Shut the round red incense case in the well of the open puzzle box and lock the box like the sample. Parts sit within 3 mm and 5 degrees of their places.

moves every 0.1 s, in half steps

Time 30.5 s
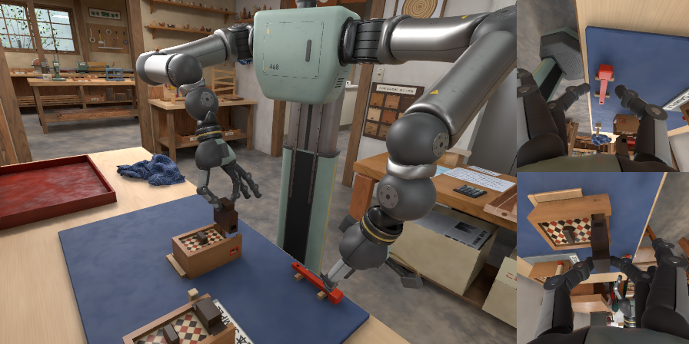C521 R484580397527591470578497562017t500481644i523577645m500515646r477579645e420511477 L543598356480594528424503435037t500528645i523400631m500473647r477397629e603489380

R497510505 L502516500t500498500m500504499r500501501
R497520507500498498500 L503528495t500491498i500501500m500514496r500504504
R499526504 L501532496t500498500i500497497m500502500r500501500
R499532502 L500530502t500496500m500503501r500499499
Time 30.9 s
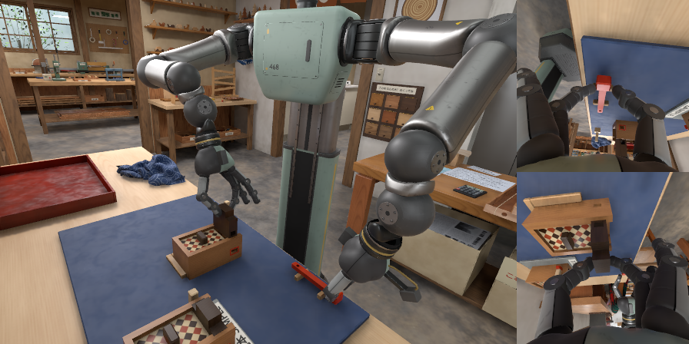C521 R483586397529591470577496563017t500481644i523577645m500515646r477578645e420513478 L543605355480594528424503435025t500523644i523402633m500481645r477400631e600492380

R501544504 L501520504t500497501m500501502r500498498
R501550504 L500508502
R500542502 Lt500496500m500504500
R499528504 Lt500496500m500502500
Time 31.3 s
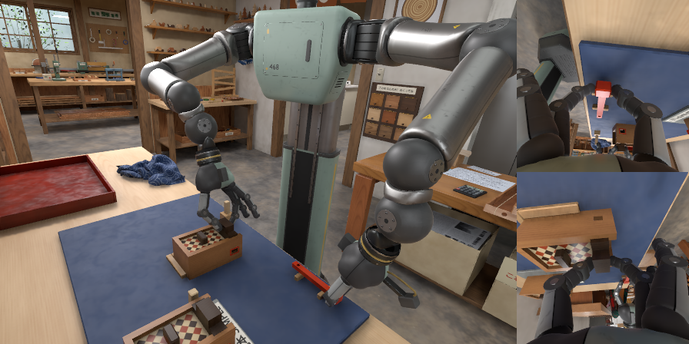C521 R484595397529591470578496563017t500481644i523577645m500515646r477578645e422518479 L543607355480594528424503435022t500521645i523401632m500482647r477398629e599494380

R499512504 L499498504t500494498i500498498m500511496r500501501
Lt500485494i500501500m500525488r500506505
Lt500476489i500503503m500537479
Lt500476488i500505504r500506505
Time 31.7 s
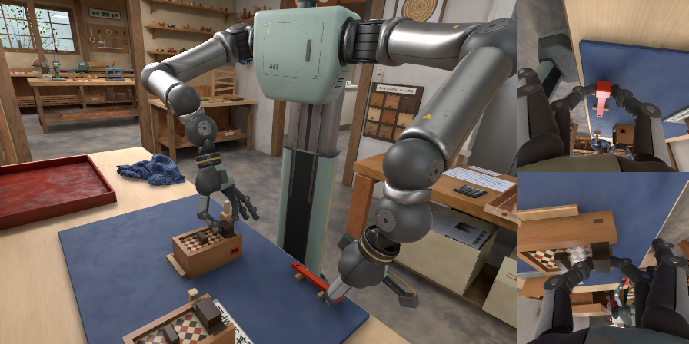C521 R484596397529591470577496563017t500481644i523577645m500515646r477578645e422519479 L543607355480594528424503435017t500519644i523404635m500484646r477402633e599494380

L500494502t500474487i500505503m500538477r500506505
L497478503t500473486i500505504m500540476r500506505
L489462505t500473486i500505503m500540475r500507505
L459462509i500507504r500507504
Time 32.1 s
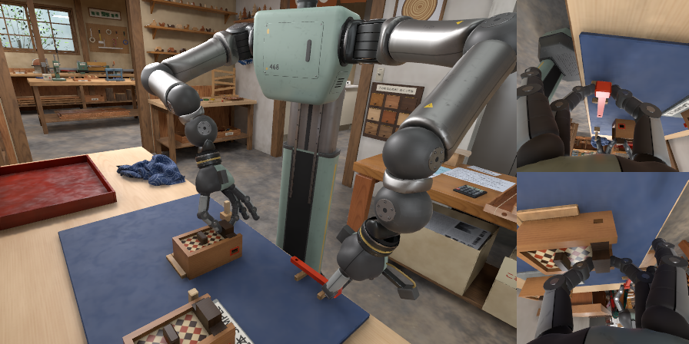C521 R484596397529591470577496563017t500481644i523577645m500515646r477578645e422519479 L541602355480594528424503435017t500519644i523410639m500484646r477409639e600492380

L426474515i500505503r500504503
L404486518500502500500i500505503r500505503
L398494522i500505503r500505503
L406502522i500504502r500502501
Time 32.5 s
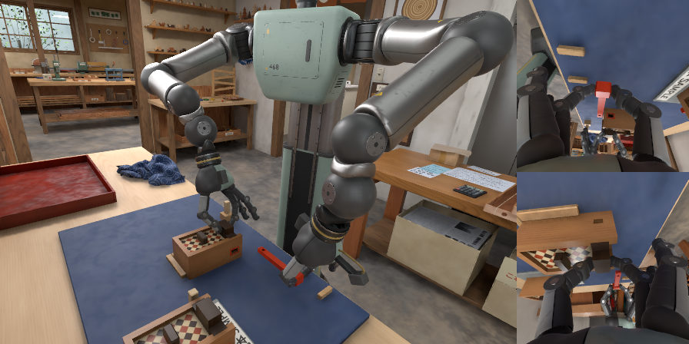C521 R484596397529591470577496563017t500481644i523577645m500515646r477578645e422519479 L520600359480594528423503436017t500519644i523417643m500484646r477415642e588492378

L420508518r500502501
L451518511
L479524507i500502501r500502501
L495516505
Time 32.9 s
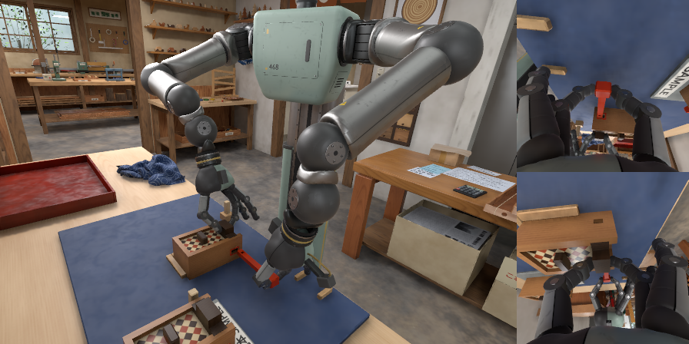C521 R484596397529591470577496563017t500481644i523577645m500515646r477578645e422519479 L511604361481594528423503436017t500519644i523419644m500484646r477416643e578496378

hold
L500498502r500502501
hold
Rt500526488m500462477 L499498502
Rt500527487m500460475 L491500506
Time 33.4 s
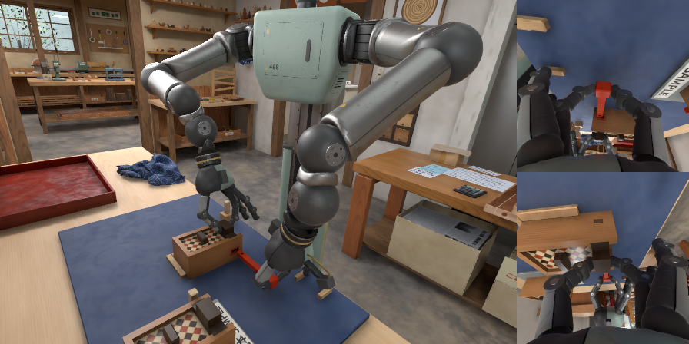C521 R484596397529591470577496563017t500481644i523577645m500515646r477578645e422519479 L510604360480594528423503436017t500519644i523420645m500484646r477418644e578496378

R500502502 L482502510500500502500
R500504502 L479502517
R499506502 L479500525
L473498535
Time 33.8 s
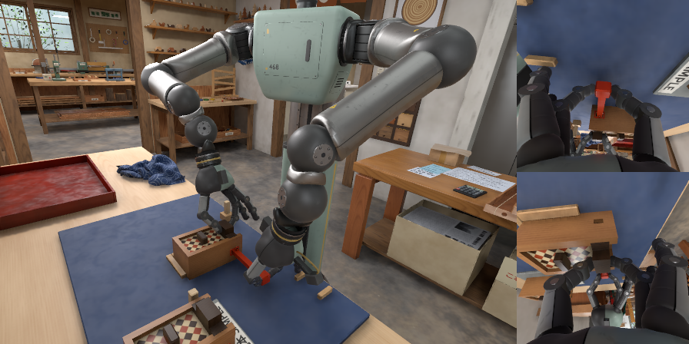C521 R483596397529591470577496563016t500481644i523577645m500515646r477578645e422519479 L506605364480594528424503435017t500518644i523420645m500484646r477418644e576497378

L467498543
R500506502 L459498553
L455498555
L455498555e470500503
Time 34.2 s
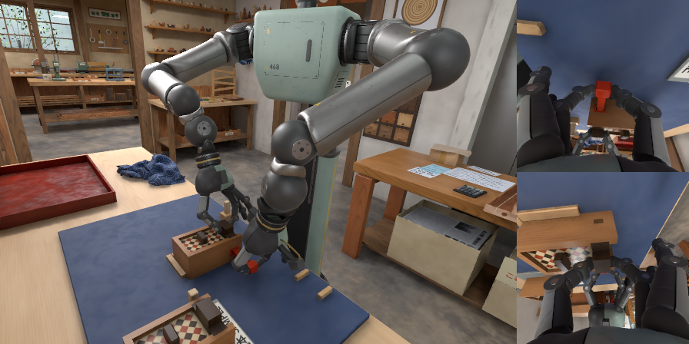C521 R483596397529591470577496563016t500481644i523577645m500515646r477578645e422519479 L499605373480594528424503435017t500518644i523420645m500484645r477418644e573499379

L457496553e470502503
R502506501 L460498550
L465498545
L469498536
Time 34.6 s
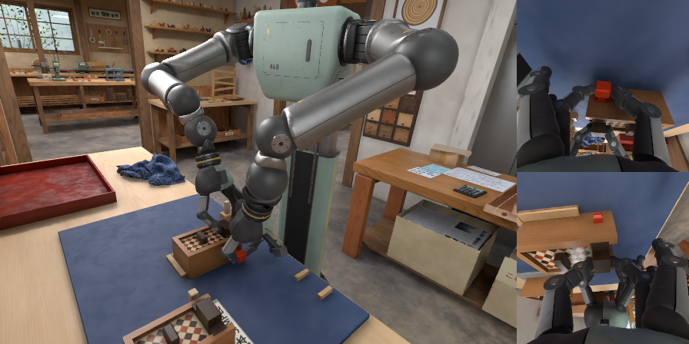C521 R483596397529591470577496563016t500481644i523577645m500515646r477578645e422519479 L492605381480594528424503436017t500518644i523420645m500484646r477418644e569499379

L476498530
L484498520
hold
hold
R500502502 L497500505
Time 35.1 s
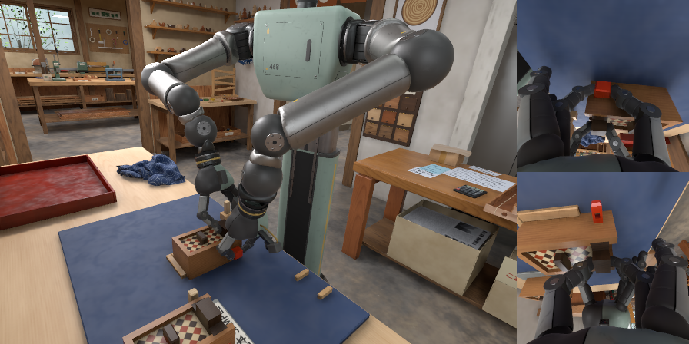C521 R483596397529591470577497563016t500481644i523577645m500515646r477578645e422519479 L491605383480594528424503436017t500518644i523420645m500484646r477418644e568499380

R500500502t500521491m500468483 L500500502
R500500502t500507498m500488496
R500498502t500499500m500499500
R500496502m500501500 L501500504
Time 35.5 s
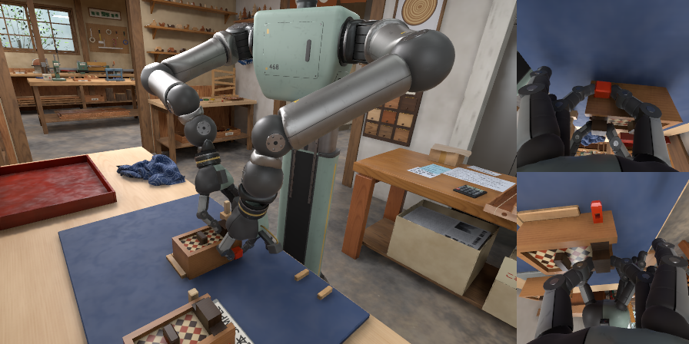C521 R483596397529591470577496563019t500480644i523577645m500516646r477578645e422519479 L491605383480594528423503436017t500518644i523420645m500484646r477418644e568499379

R500492502
R500472502t500500499
R500454508t500499499m500500499
R497458542
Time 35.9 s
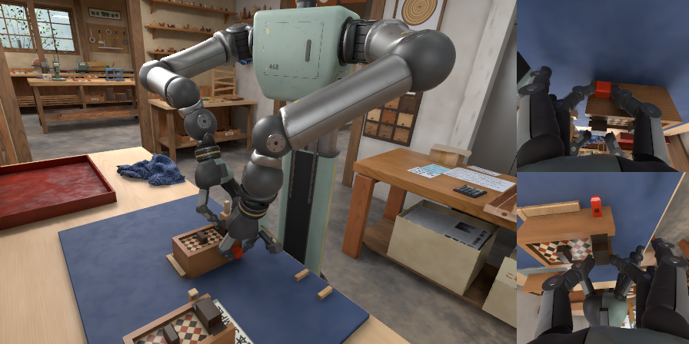C521 R483591398529591470578496563021t500479644i523577645m500517646r477578645e421517479 L491605383479594528423503436017t500518644i523420645m500484646r477418644e568499379

R495474577500500498500t500498501i500510495m500504500r500510495
R493500602i500516491r500514492
R491514611500500498500i500516491m500504501r500514492
R492520609i500513491r500513491 L500500502
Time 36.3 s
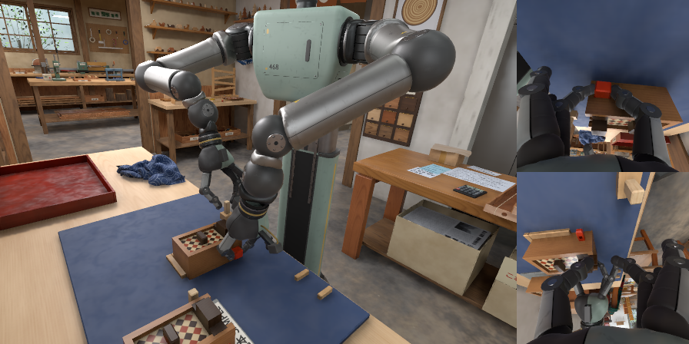C521 R482590418529591470578496563026t500477644i523590639m500520646r477589639e412519494 L491605383479594528423502436017t500518644i523420645m500484646r477418644e568499379

R494518600501500498500i500511492r500510493e467506579
R497514575501500498500i500508493r500508494
R499508549500500498500i500506495r500505496
R500504527r500504497
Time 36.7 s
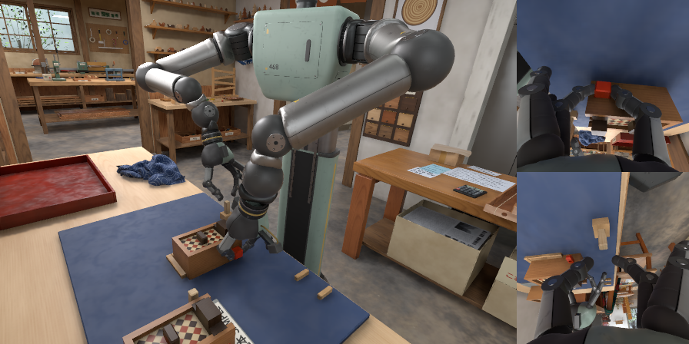C521 R481593435531590470578495563027t500477644i523600632m500521647r477599632e406520508 L491605383480594528423503436017t500518644i523420645m500484646r477418644e568499379

R500502508i500504497
Rr500502498
Ri500502498
R500500502m500498500
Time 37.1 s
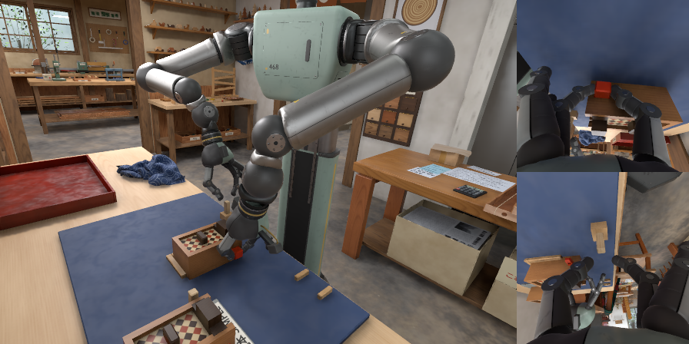C521 R480593436531590470578495563027t500477644i523603629m500521647r477602629e406520509 L491605383480594528423503436017t500518644i523420645m500484646r477418644e568499379

R500512502t500501500m500496499
R500526502500498500500t500509497i500496504m500486495r500499502
R500530502t500502500i500499500m500498500r500501500
R500526500t500503501i500500499m500498501
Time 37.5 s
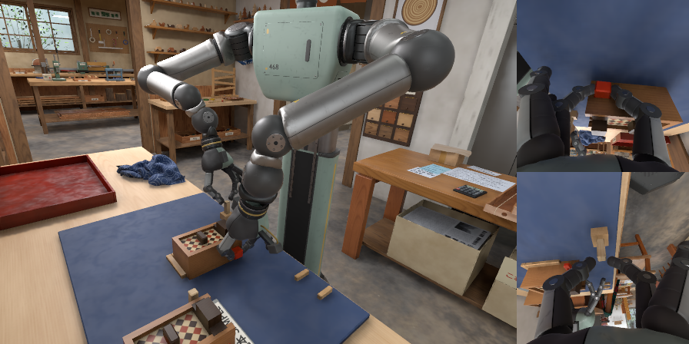C521 R480598436531590470577494563014t500481643i523601631m500513644r477602629e407522510 L491605383480594528423503436017t500518644i523420645m500484646r477418644e568499379

R500516500500500500500t500501502i500502498m500500503
R500508502t500503501
Rt500504500m500496500
Rt500505500m500494500
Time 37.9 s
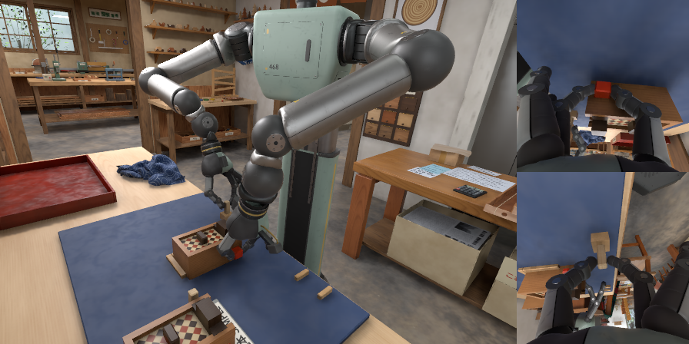C521 R480600436531590470577494564013t500482645i523603628m500513647r477603629e408523511 L491605383480594528423503436017t500518644i523420645m500484646r477418644e568499379

Rt500505500m500494500
Rt500506498i500499501m500490496r500499501
R502496500t500517492i500495504m500474485r500496503
R502474500t500526485i500494505m500461472r500493506
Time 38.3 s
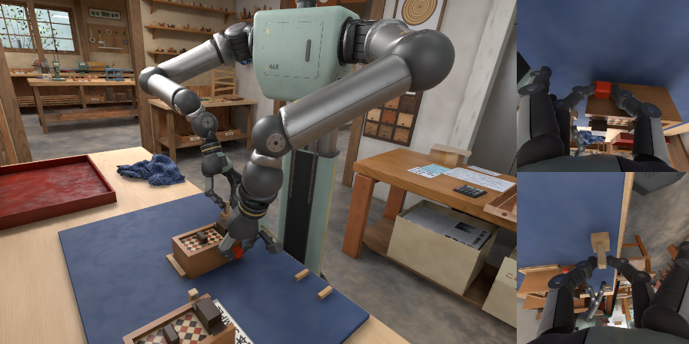C521 R480600436531590470577494563009t500485645i523602630m500511647r477602630e408523510 L491605383480594528423503436017t500518644i523420645m500484646r477418644e568499379

R501450494t500528484i500494505m500460471r500493505
R491450463t500528484i500494505m500459471r500494505
R485464426i500494505r500494505
R479482402i500493505r500493504
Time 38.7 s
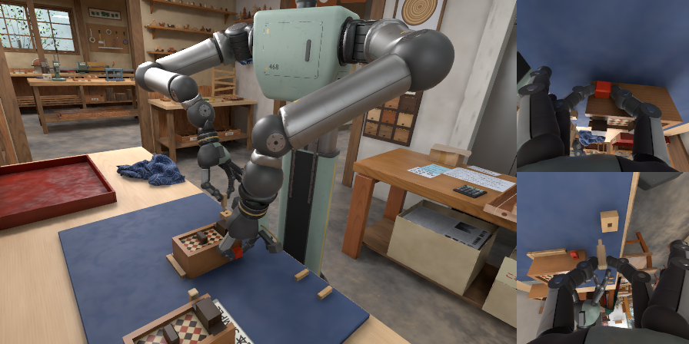C521 R478591427531590470577494563007t500486644i523595636m500510646r477595636e408519503 L491605383480594528423502436017t500518644i523420645m500484646r477418644e568499379

R479500400i500493504r500493505
R484506422i500493504e524490443
R490502447i500493504r500493504
R494500475i500493504r500496502
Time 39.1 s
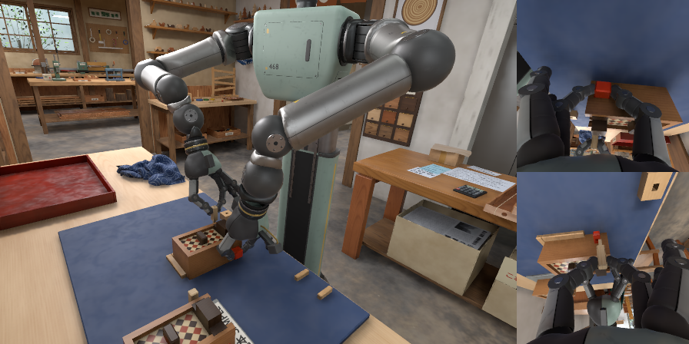C521 R475591409531590471577494564007t500486644i523587641m500510646r477588641e412517492 L491605383480594528423503436017t500518644i523420645m500484646r477418644e568499379

Ri500493504
Ri500494503r500497501
hold
Ri500497501r500496502
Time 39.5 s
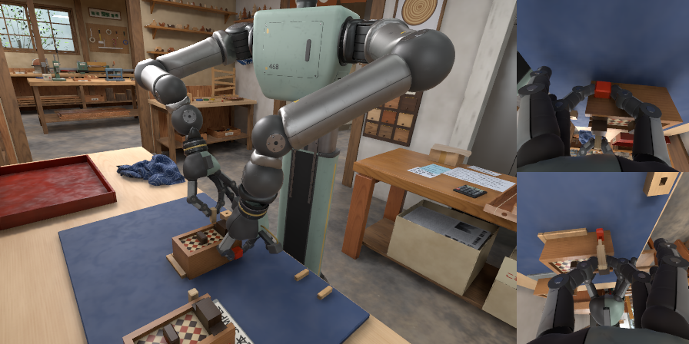C521 R474592408531590470577494564007t500486644i523579645m500510646r477582643e413517491 L491605383479594528423503436017t500518644i523420645m500484646r477418644e568499379

Rr500496502
R500500502
R502504501501502498500
R502508501503502497500
R502510500
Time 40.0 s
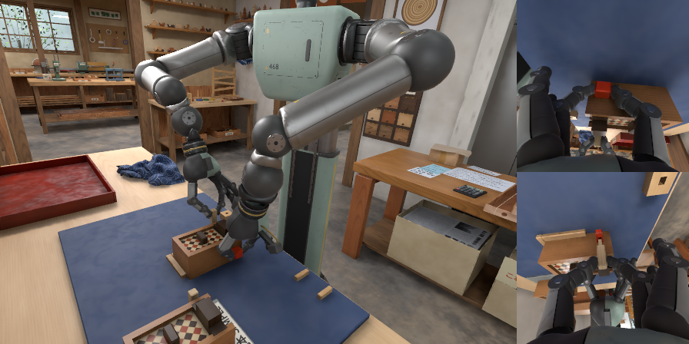C521 R475593408532590471578492563007t500486644i523578645m500510646r477579645e413517491 L491605383479594528423503436017t500518644i523420645m500484646r477418644e568499379

R500510500
R500510502
R500508502
R501506504
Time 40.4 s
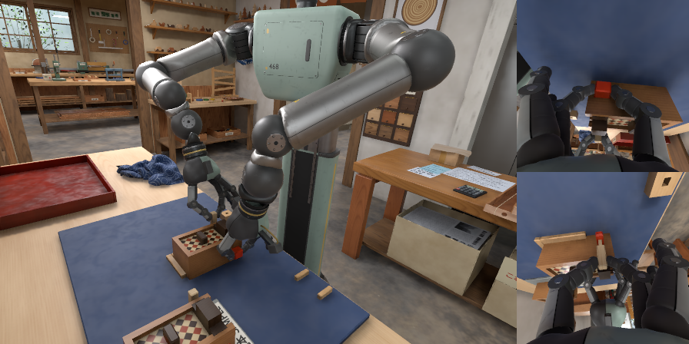C521 R475595407532590471577492563007t500486644i523578645m500511646r477579645e414518491 L491605383479594528423502436017t500518644i523420645m500484646r477418644e568499379

hold
R500504502
hold
R500508502
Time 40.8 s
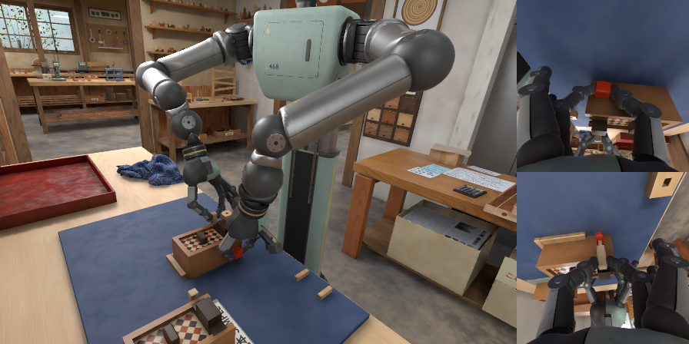C521 R475595407532590471577492563007t500486644i523578645m500511646r477579645e414518491 L491605383479594528423503436017t500518644i523420645m500484646r477418644e568499379

R500516502
R500522502
R499526504
R499524504
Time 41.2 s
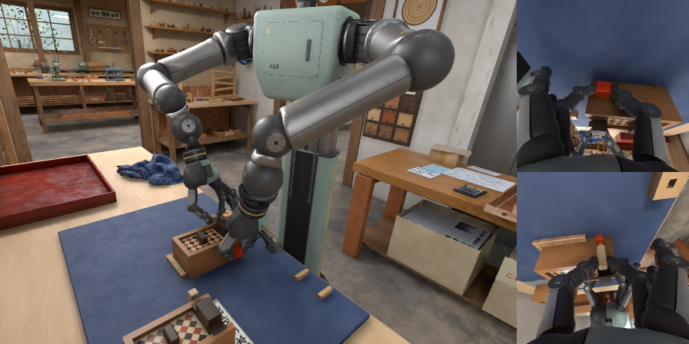C521 R475597407532590471577492563007t500486644i523578645m500511646r477579645e414520491 L491605383479594528423502436017t500518644i523420645m500484646r477418644e568499379

hold
hold
R500510502
hold
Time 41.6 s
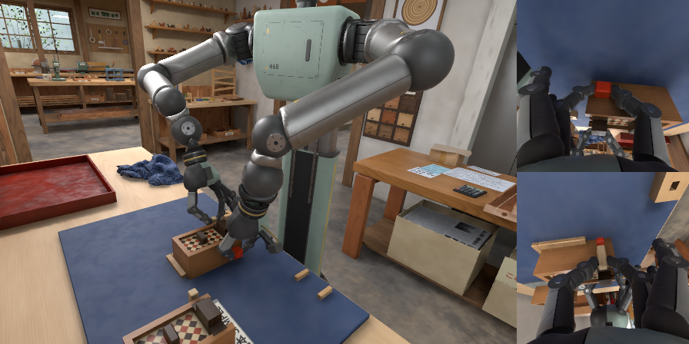C521 R475598407532590471577492563007t500486644i523578645m500511646r477579645e414520491 L491605383480594528423503436017t500518644i523420645m500484646r477418644e568499380

R501506504t500514494m500477488 Lt500486494m500523490
R499500502t500499500m500499500 L500498502t500499500m500501500
R500496502m500500501 Lt500501500m500500501
R500496502t500499500m500499500 L502496501m500499500
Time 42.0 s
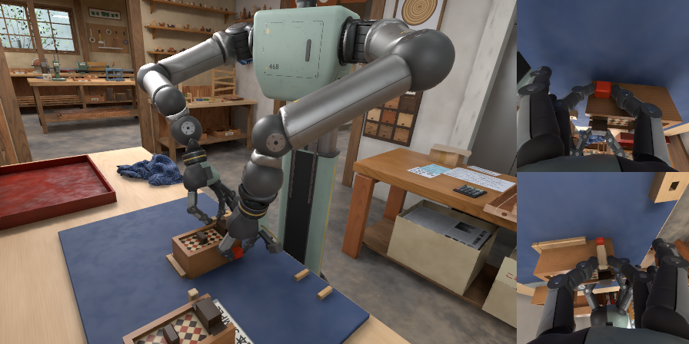C521 R475598407532590471577492563011t500485644i523578645m500513647r477579645e414520491 L491605383480594528423503436020t500520644i523420645m500482646r477418644e568499379

R497484505m500500499 L506484499t500501500
R491464512t500499500 L508464492m500500499
R486446530t500495500i500502499m500504499r500502499 L526446488t500505500i500499499m500496499r500499499
R488436556t500492500i500512494m500508499r500512493 L553434482t500507500i500488493m500493500r500489493
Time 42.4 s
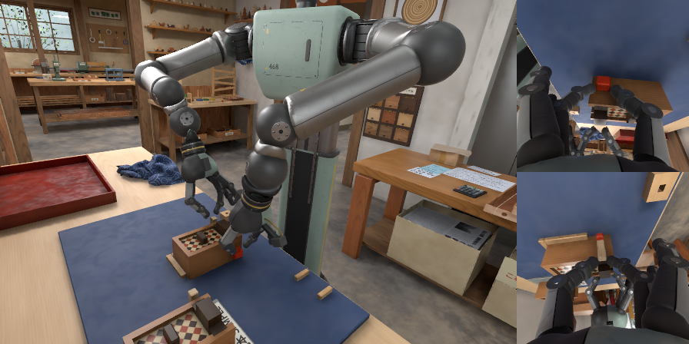C521 R473592410532590471578492563013t500483644i523578645m500514646r477579645e411517493 L494598381479594528423502436023t500521644i523420645m500481646r477418644e573495378

R493434576t500493500i500514492m500508500r500514492 L572432481t500506501i500486492r500487492
R499442584t500496500i500514492m500505500r500514492 L580436483i500486492r500487491
R501458574t500499501i500513491r500513491 L571452488i500489492r500488491
R500470553i500510492r500510492 L549466491r500491493
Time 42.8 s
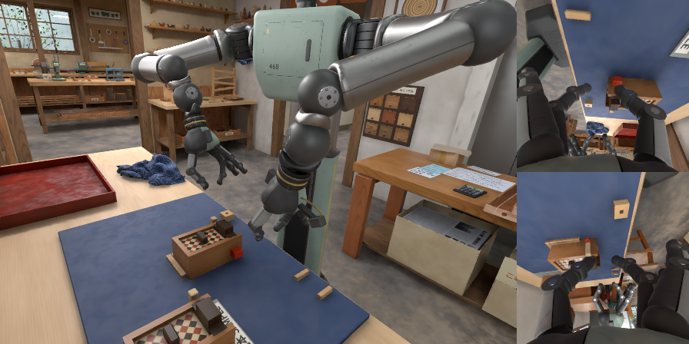C521 R472579427532590471578493563026t500477644i523594636m500521646r477595636e404512506 L510585377479594528424502436034t500527645i523405635m500475646r477404635e590487378

R499484531i500509493r500507494 L527480494i500493494
R499494513r500505496 Li500493494
L502498501i500496496r500499499
R502498501 Li500497497
